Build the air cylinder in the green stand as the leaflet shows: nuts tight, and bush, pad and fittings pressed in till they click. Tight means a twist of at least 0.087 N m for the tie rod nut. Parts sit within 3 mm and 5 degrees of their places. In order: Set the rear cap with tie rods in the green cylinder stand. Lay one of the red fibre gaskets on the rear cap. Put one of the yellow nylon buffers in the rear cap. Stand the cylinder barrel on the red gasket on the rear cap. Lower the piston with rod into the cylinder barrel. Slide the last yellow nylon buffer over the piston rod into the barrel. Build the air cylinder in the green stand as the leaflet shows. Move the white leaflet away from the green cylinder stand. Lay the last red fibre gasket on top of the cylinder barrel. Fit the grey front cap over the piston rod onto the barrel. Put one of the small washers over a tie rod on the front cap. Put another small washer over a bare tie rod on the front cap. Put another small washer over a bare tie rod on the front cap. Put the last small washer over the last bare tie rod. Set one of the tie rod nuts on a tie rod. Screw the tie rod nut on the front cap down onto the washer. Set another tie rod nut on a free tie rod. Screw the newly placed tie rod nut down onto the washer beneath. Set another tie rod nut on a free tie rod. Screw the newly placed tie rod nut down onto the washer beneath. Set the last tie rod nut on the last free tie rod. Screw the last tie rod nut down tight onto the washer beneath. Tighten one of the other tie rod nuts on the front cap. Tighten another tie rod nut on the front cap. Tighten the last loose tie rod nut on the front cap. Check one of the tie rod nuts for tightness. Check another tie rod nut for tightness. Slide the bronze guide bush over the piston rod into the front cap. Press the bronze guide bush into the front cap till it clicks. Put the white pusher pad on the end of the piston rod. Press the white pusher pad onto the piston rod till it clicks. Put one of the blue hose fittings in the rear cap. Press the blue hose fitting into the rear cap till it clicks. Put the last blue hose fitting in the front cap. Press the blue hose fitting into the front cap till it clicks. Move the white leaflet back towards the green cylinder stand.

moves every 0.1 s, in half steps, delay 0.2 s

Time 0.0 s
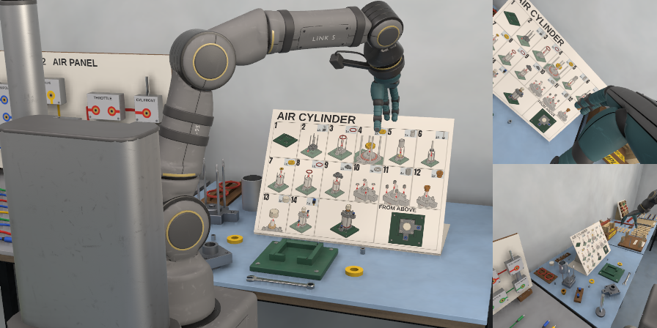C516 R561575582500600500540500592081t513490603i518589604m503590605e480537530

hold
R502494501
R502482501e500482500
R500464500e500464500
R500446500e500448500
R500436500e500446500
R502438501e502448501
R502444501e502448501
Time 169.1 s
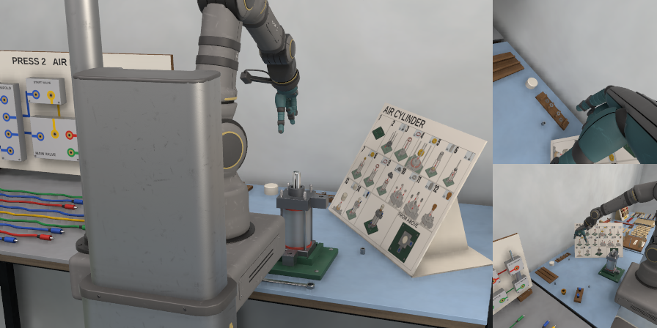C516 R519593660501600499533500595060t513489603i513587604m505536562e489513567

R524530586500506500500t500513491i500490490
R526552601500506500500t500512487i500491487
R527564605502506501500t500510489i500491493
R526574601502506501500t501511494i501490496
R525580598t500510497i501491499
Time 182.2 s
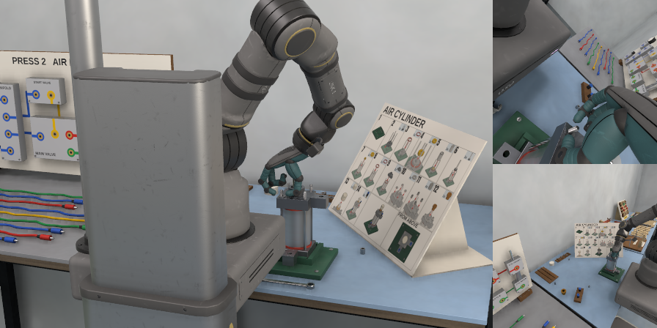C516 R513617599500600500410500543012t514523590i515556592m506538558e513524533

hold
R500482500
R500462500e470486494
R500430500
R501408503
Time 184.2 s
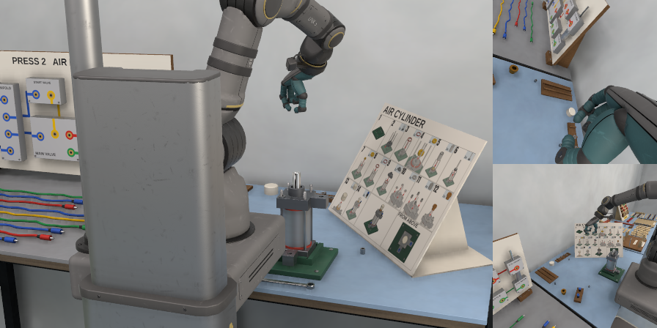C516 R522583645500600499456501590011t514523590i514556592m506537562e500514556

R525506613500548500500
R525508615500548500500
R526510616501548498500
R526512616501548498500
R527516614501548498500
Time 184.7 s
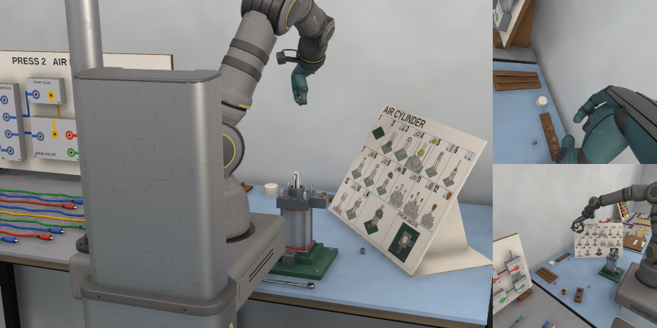C516 R527583669499600499489501599011t514523590i514556592m506537562e508519569

R525522613501548498500
R525528613501548498500
R526542611502548496500
R525558604502544496500
R516584574502532496500
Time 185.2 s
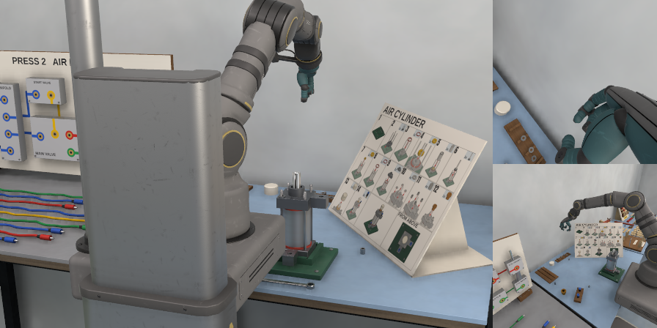C516 R532587693499600499524501597011t514523590i514556592m506537562e508529590

R509606541501518498500
R503622512
R504626502
R502626501
R502624501
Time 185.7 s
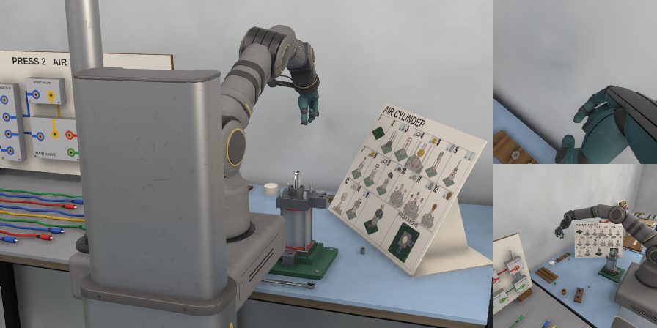C516 R535606705500600500541500591011t514523590i514556592m506537562e506544606

R501622498
R501618498
R501600498
R501578498
R501544498
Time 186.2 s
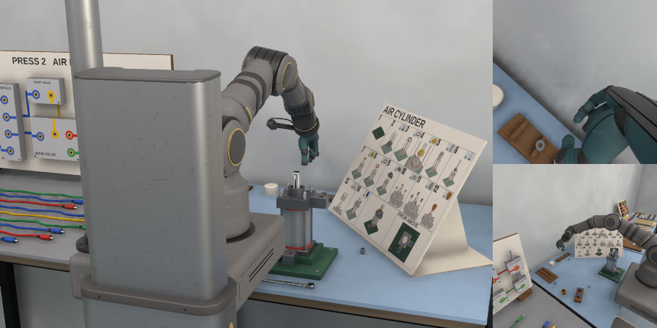C516 R535631705500600500541500591011t514523590i514556592m506537562e507554610

hold
hold
hold
R503522499
R503542499
R503550499
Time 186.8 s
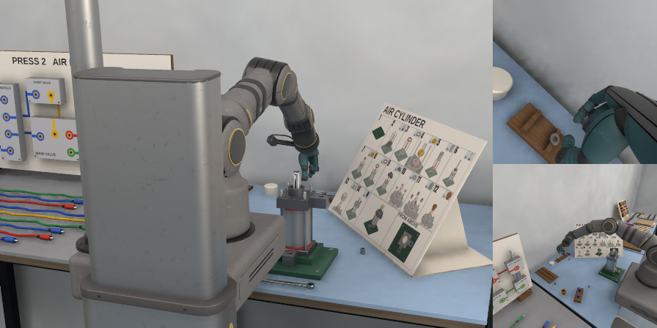C516 R535641705500600500541500591011t514523590i514556592m506537562e507560612

R501536498
R501522498
R501516498
R502510501
hold
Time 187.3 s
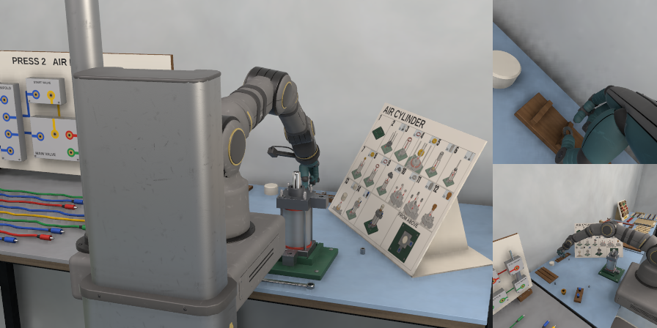C516 R535649705500600500541500591011t514523590i514556592m506537562e507565614

hold
hold
Rt500505500i500496500
hold
Ri500496500
Ri500496501
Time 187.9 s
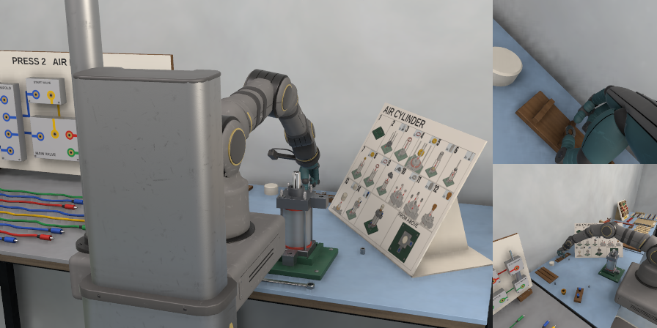C516 R535650705500600500541500591011t514523590i515556591m506537562e507566614

Ri500496501
Rt500501500i500496501
Rt500499499i500499499
Rt501502498i501498498m500500498
Rm500500497
Rt501504499i501496499
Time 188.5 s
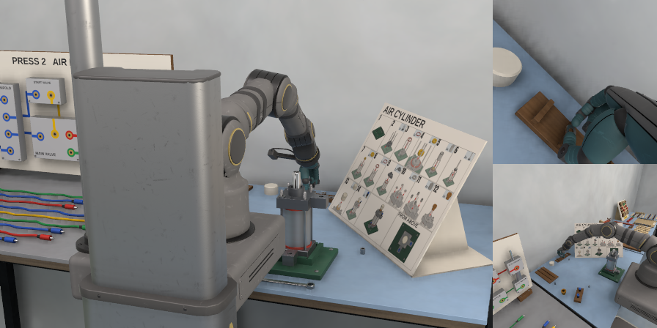C516 R535650705500600500541500591004t514527591i515550592m506537562e507566614

Ri500496499m500500497
Rm500500497
hold
hold
R501494498t501505498i501496498m500500498
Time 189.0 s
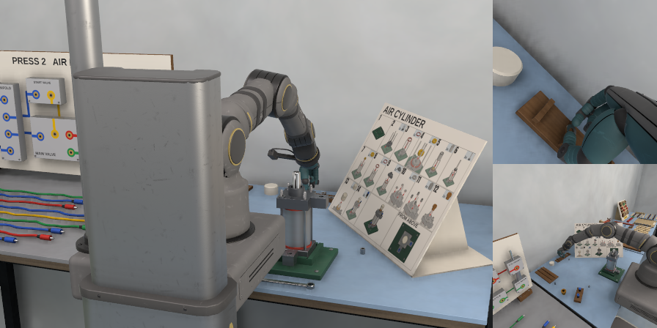C516 R535650705500600500541500591004t515527590i515550591m506537557e507566614

R501486498t501507497i501493497m500500497
R500478500t501506497i501494497
R500474500t500504498i501496498
R500466500t500503499i501497499m500501499
R500458496500498500500m500501500
R498440480500490500500
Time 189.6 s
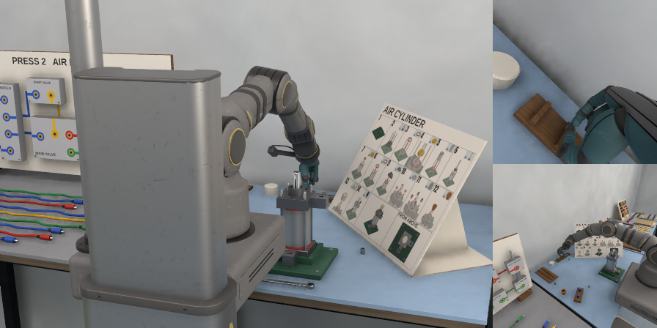C516 R535647705500600500541500591004t515527590i515550591m506537554e507564613

R492428457500478500500m500500501e533420453
R488420425500462500500
R480422400499448502500t500504498i500496498
R476428383499440502500t500505498i500495498m500500499
R474436378499434502500i501494497
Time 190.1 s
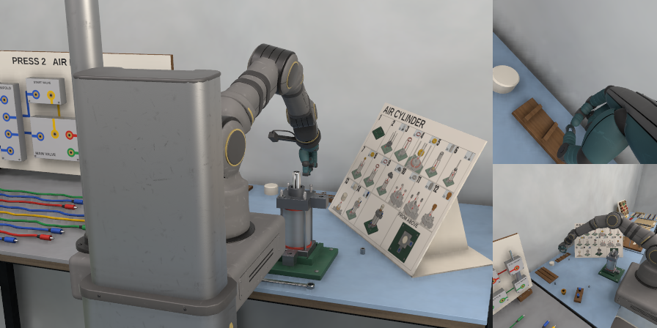C516 R534635699500600500531500595004t515527590i516550592m506538554e511551607

R474442373500432500500t500506497
R474446369500430500500t501507497i502493496m500500499
R472450362499426502500t501508497i501493496
R472452357499424502500i501492496
R473456356499422502500
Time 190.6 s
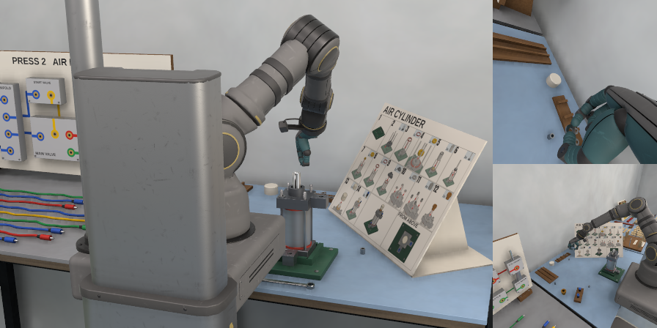C516 R529622673501600500484500599004t514527590i516549592m506538553e527538579

R472460353499422502500t501509496e528528373
R470466352499420502500e518532382
R470470352498420504500e507532392
R472476353499422502500e498530403
R474482358497424501500
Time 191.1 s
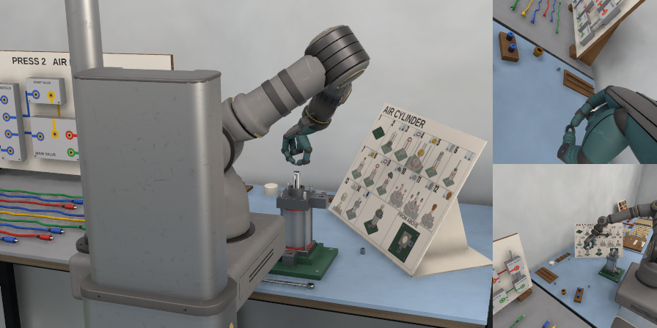C516 R523613642501600501434500575004t515527591i516549592m506538553e535541550

R478496379497436501500
R483508408497450501500
R490512448497470503500
hold
Rt501508496i501493496
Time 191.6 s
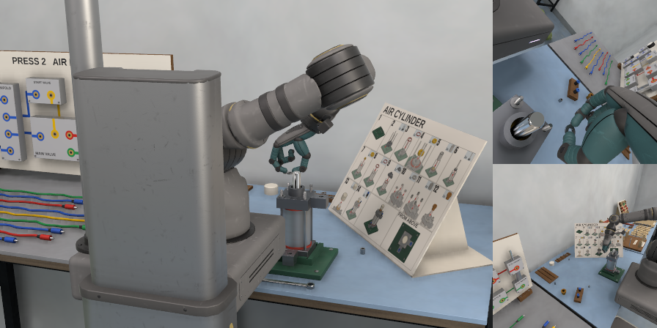C516 R517610614501600501406501533004t515527591i516549592m506538553e534546532

R500500500500500500500t500505498i500495498
R500500500t500504498i500496498
Rm500500501
hold
R499506502
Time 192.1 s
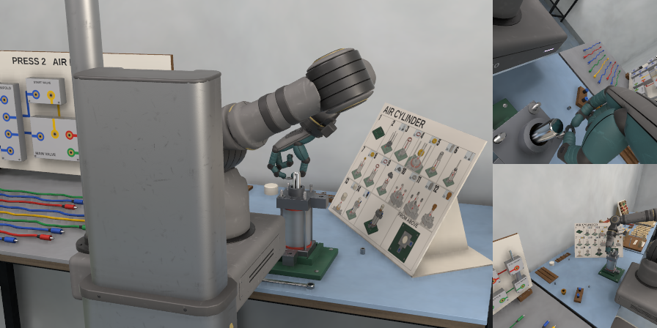C516 R517611611500600500404500527004t515527591i515549592m506538553e534547531

R498510504
hold
hold
hold
hold
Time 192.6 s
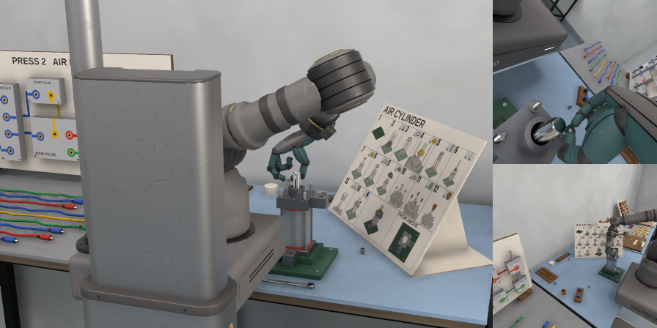C516 R517612611500600500404500527004t514527591i515549592m506538554e534547531

R500502500
R502506501
R502508501
R502508501
R500508500
R500508500
hold
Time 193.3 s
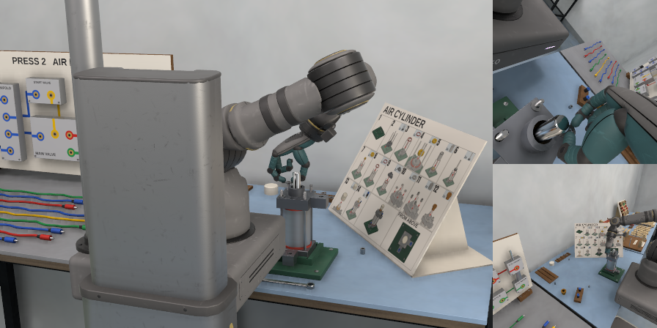C516 R517613611500600500404500527004t514527591i515549592m506538554e534547532

hold
hold
R500492500
R500484500
R500484500
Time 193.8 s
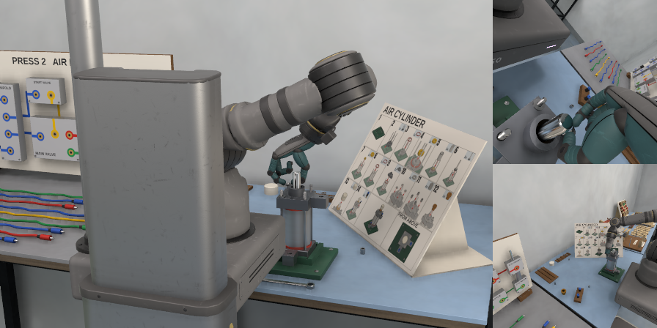C516 R517615611500600500404500527004t514527591i515549592m506538554e534548532

hold
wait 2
R501500503
hold
R501502503
R499504502
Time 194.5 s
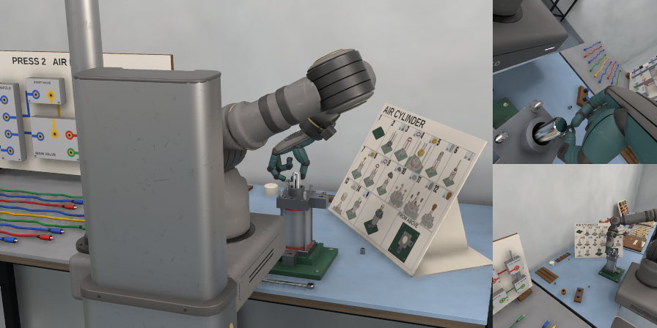C516 R517612611500600500404500527004t514527591i515549592m506538554e534547531

R499506502
R499508502
R501510503
R502510501
hold
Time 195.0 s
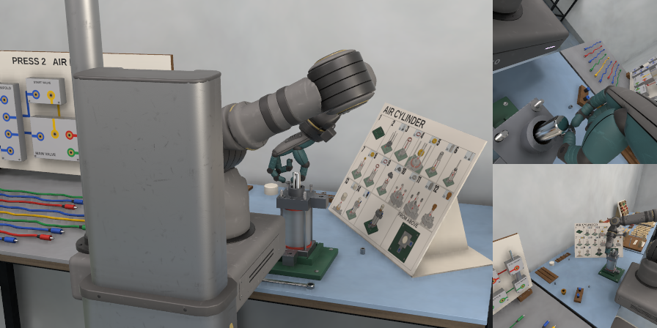C516 R517614611500600500404500527004t514527591i515549592m506538554e534547532

hold
R499500502
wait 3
R500494500
R502490501
R502490501
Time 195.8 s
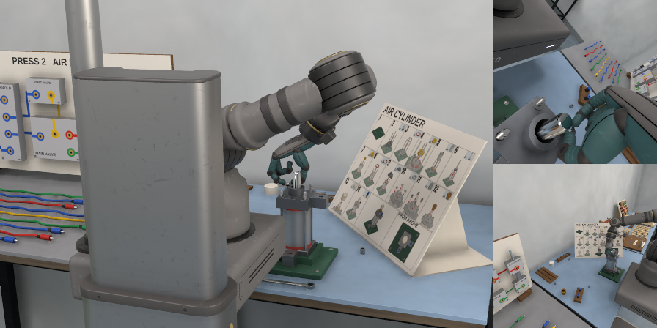C516 R517615611500600500404500527004t514527591i515549592m506538554e534548532

hold
R499498502
hold
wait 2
R502498505
R504496511
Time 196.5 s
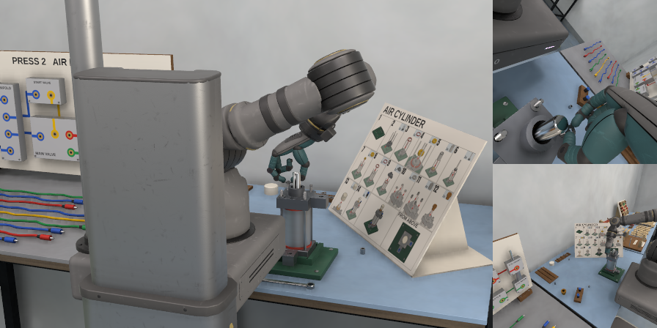C516 R517613611500600500404500527004t514527591i515549592m506538554e534547532

hold
R501498507
hold
hold
R502502501
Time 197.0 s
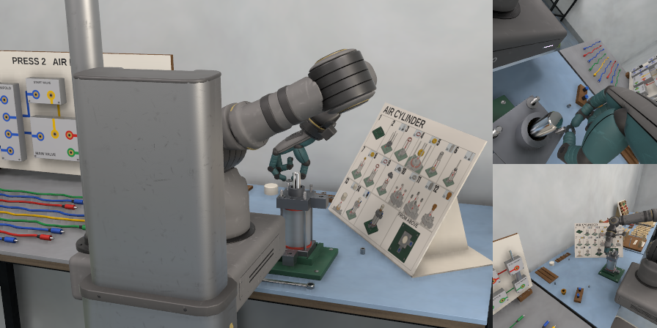C516 R517613612500600500404500527004t514527591i515549592m506538554e535547533

R502504501
R502508501
R499508502
R499508502
R499508502t500504499i501496497m500500501
Ri501497499
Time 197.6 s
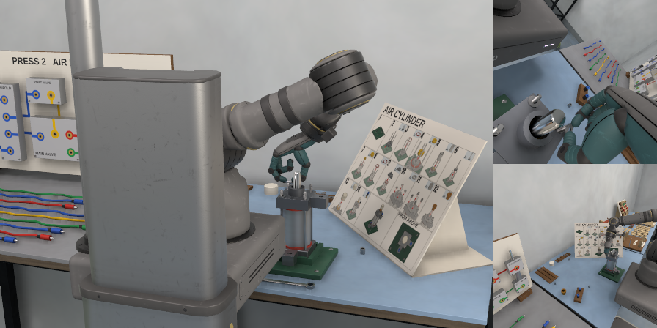C516 R517614612500600500404500527004t514527591i515549592m506538554e535547533

hold
Ri500498500
Rt501502499i500498499
Ri500497499m500500499
Rt501502499
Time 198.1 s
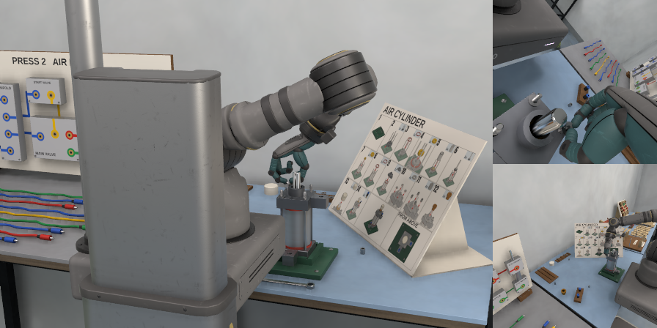C516 R517615612500600500404500527000t515531589i516546590m506538555e535548533

Rt500499500i500500499m500500501
Rt500495502i499506501m500499503
Rt499492501i498510501m500499507
Rt499491501i498510501m500500504
Ri499506501m499500505
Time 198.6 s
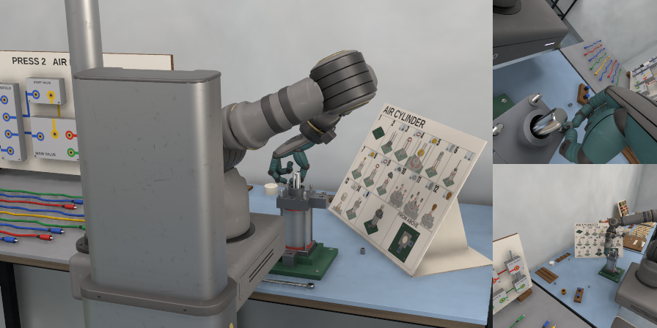C516 R517615612500600500404500527001t515529590i515548591m506537556e535548533

Rt500498500
hold
Rm500500501
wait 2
R502490501
R502482501500498500500
R502480501500492500500
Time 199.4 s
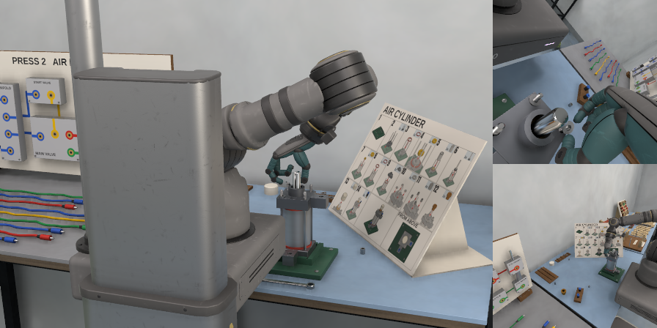C516 R517615612500600500404500527011t514523590i514556592m505536562e535548533

R503484499499484502500
R503490497499472502500
R505496498499464502500
R506498496500460500500
R505500498500460500500
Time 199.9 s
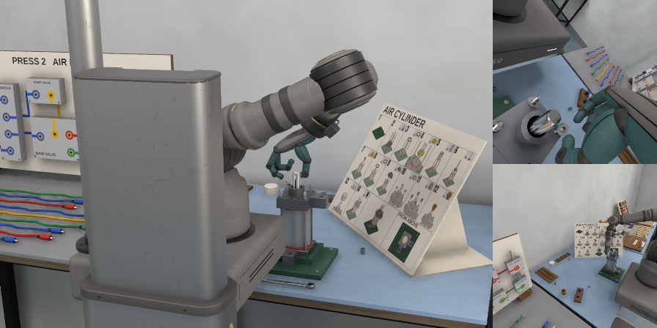C516 R517612612500600500402500522011t514523590i514556592m505536562e536548534

R503502497500470500500
R503506499500480500500
R500508500
R500508500
R500508500
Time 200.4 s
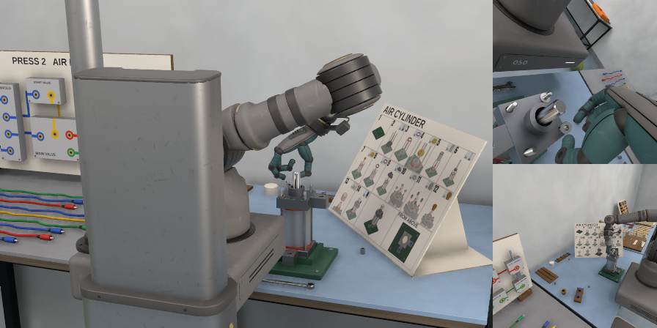C516 R518612611499600500400499494011t514523590i514556592m505536562e538550540

R502508501
R502508501
R501508503
hold
hold
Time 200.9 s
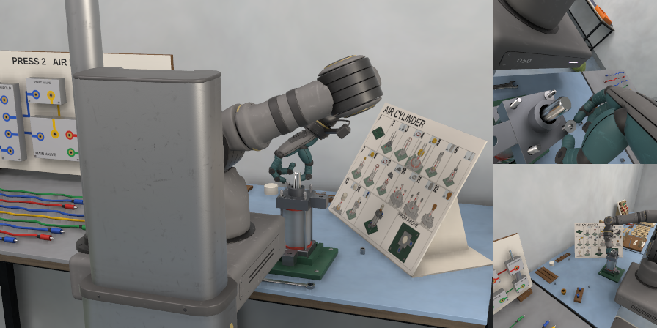C516 R518614611500600500400500492011t514523590i514556592m505536562e539551540

R500500500
Ri500499499
hold
hold
hold
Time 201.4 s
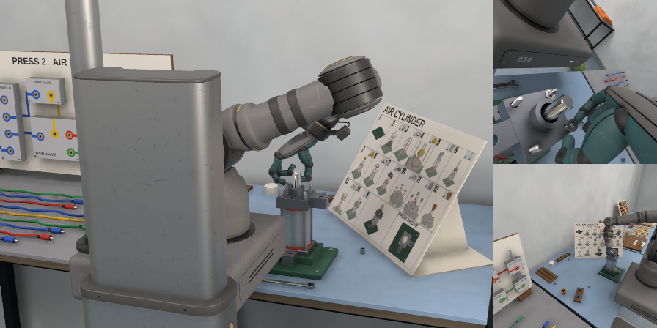C516 R518614611500600500400500493011t514523590i514557592m505537562e539551540

hold
R497498501
R496494500
R496488500
R497484501
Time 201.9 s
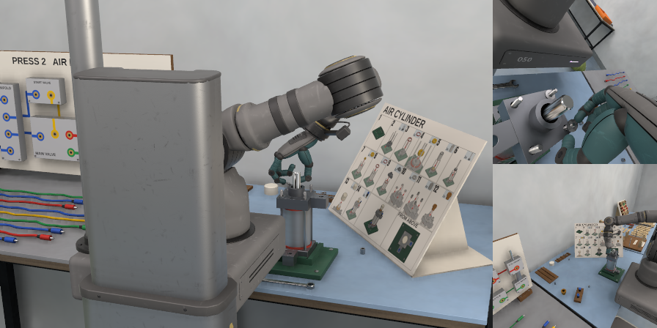C516 R518614611500600500400500493011t514523590i514556591m505537562e539551540

hold
hold
R500498500
hold
hold
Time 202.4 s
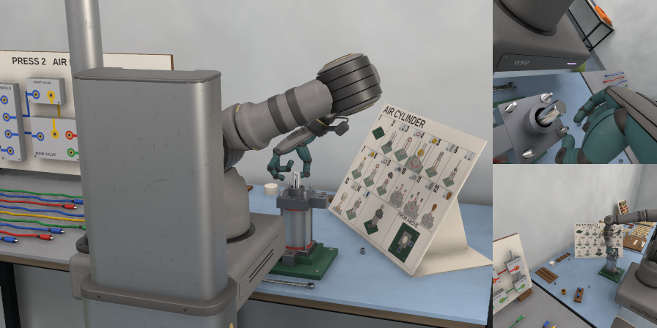C516 R518612611500600500400500493011t514523590i514556591m505537562e538550540

R502484501
R501470503
R504464515500508500500
R510472533500520500500
R519484563500540500500
R526496587500556500500
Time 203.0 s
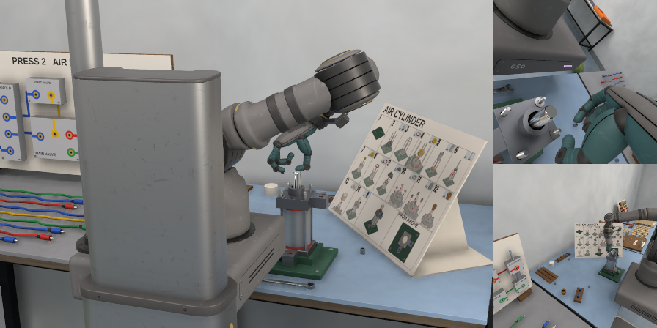C516 R518608612500600500400500493011t514523590i514556591m505536562e538548540

R531506605500568500500e507500544
R532514612500574500500e508502547
R534520613500576500500
R535522615501576498500
R535526615501576498500
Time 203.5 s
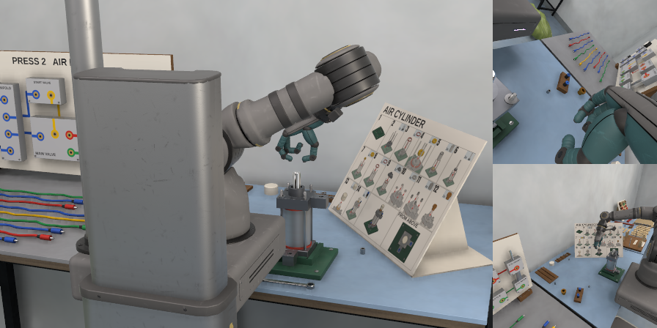C516 R524608632499600499407500538011t514523590i514556591m505537562e538547548

R535528615501576498500
R534532615501576498500
R534534613503576499500
R535538615503576497500
R536540613501576498500
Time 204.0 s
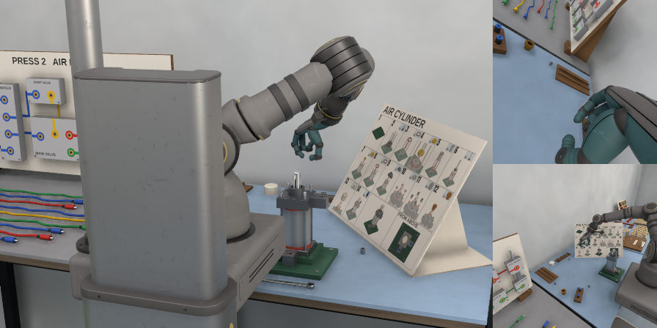C516 R531614656499600499442501581011t514523590i514556591m505536562e538545561

R534544613501576498500
R533546610501574498500
R533550606502570496500
R530554602502568496500
R530562598501566498500
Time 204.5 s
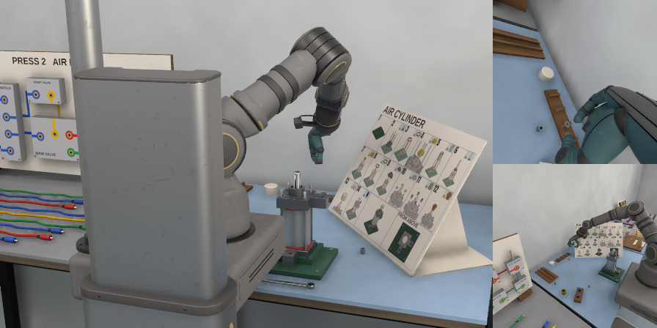C516 R537622678499600499488501599011t514523590i514556591m505537562e530544582

R528570592501562498500
R521572572502548496500
R513566547502530496500
R506544522502516496500
hold
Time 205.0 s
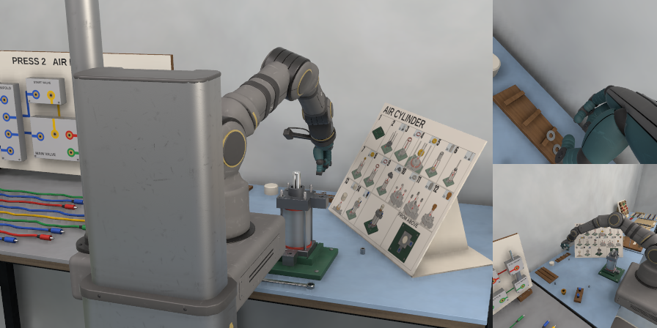C516 R543635698499600499534502594011t514523590i514556591m505536562e516555605

hold
hold
hold
R503522499
R503544497
R504550495
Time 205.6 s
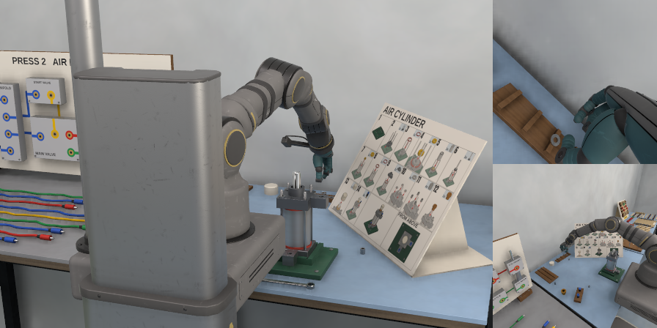C516 R544641701500600499541500591011t514523590i514556591m505536562e513560609

R503538497
R501524498502500501500
R500518500
hold
hold
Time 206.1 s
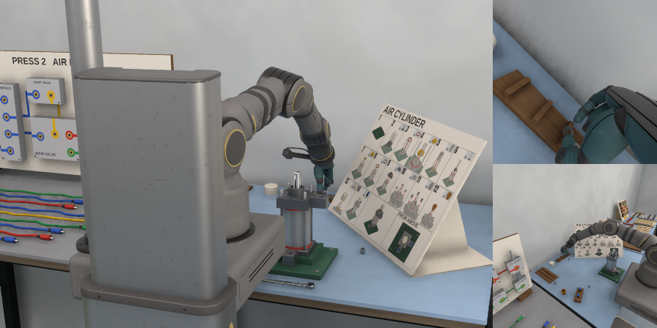C516 R544649701500600499540500591011t514523590i514556591m505536562e513565610

Ri500501501
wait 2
Rt500504501i500496501
hold
Rt500504500
Ri500495500
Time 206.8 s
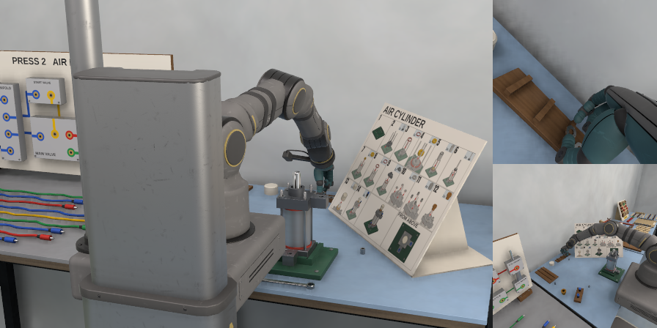C516 R544650701500600500541500591009t514524591i515555591m505536562e513566611

Rt500502500
Ri500495500
Rt500498500i500499500
Rt500500499i500498499m500500499
Rt501502498i501497498m500500497
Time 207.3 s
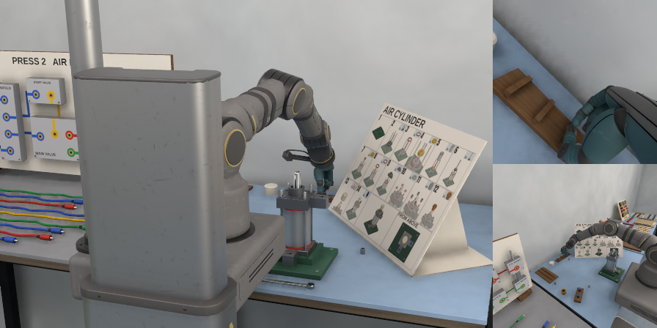C516 R544650701500600500541500591004t514527591i515550592m505536562e513566611

Rt501504499i501496499
Rt501504499m500500497
Rm500500497
hold
Rm500500497
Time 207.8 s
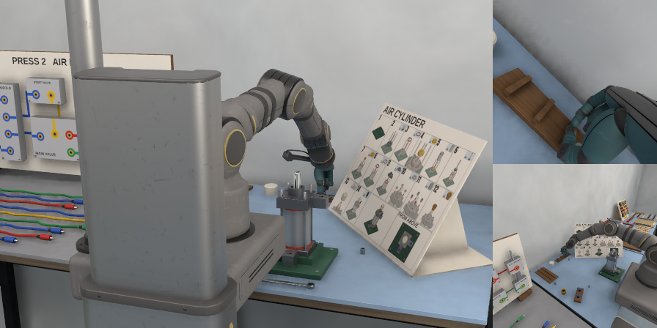C516 R544650701500600500541500591004t515526590i516549591m505537559e513566611

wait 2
R499496497t501506497i501494497m500501498
R499488497t501508496i501493496
R500480500
R502474501i501492496m500500499
R500468500
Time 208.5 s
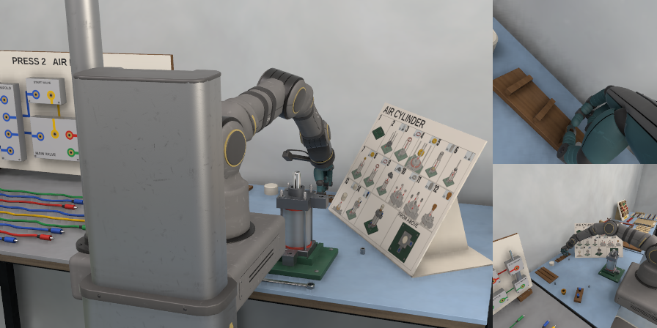C516 R544650701500600500541500591004t515526590i516549592m505537554e513565610

R500462496500498500500
R497448486500494500500
R496436470500488500500
R492424438500474500500
R486420407500462500500e555406402
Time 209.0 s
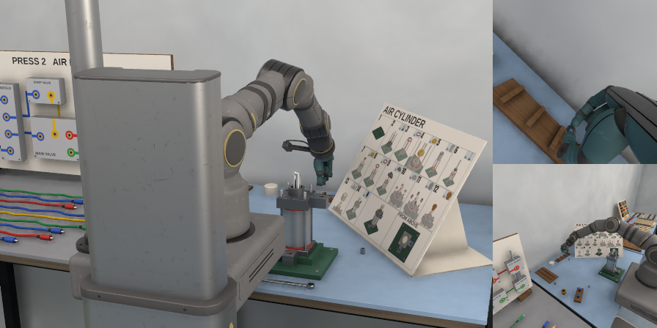C516 R544643700500600500540500592004t515526590i515549592m505537553e514560609

R482424384499452502500
R478430375499448502500
R476440372497446501500
R476446372500444500500
R476452368499442502500
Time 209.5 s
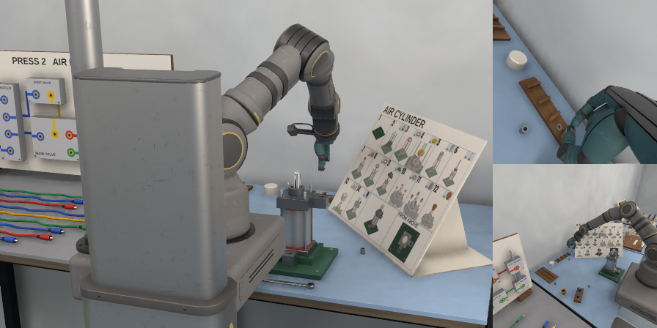C516 R541627681500600500514500599004t515526590i515549592m505537553e524542589

R477454362499440502500
R474456352499438502500
R475458346499434502500
R473462340499432502500e505530352
R473466340499432502500
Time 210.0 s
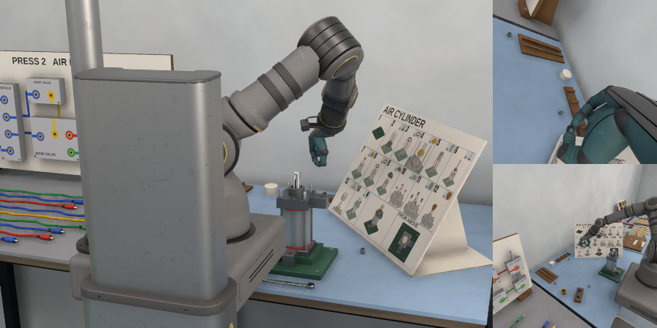C516 R537617656501600500477500597004t515526590i515549592m505537553e533538558

R474472343499434502500
R475482350499436502500
R479496378499446502500
R484508410499460502500
R493512451497478501500
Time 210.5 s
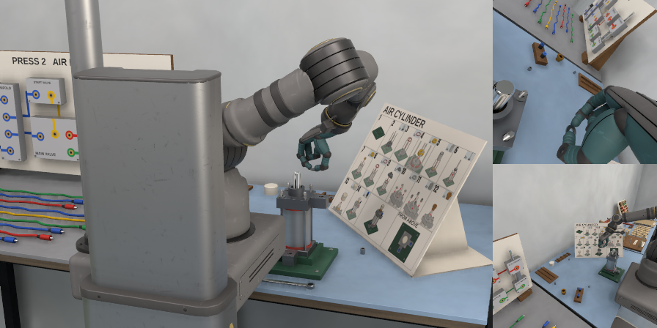C516 R530610618501600501430500572004t515526590i515549592m505537553e530543529

R499508478497490501500
hold
hold
hold
R498504504
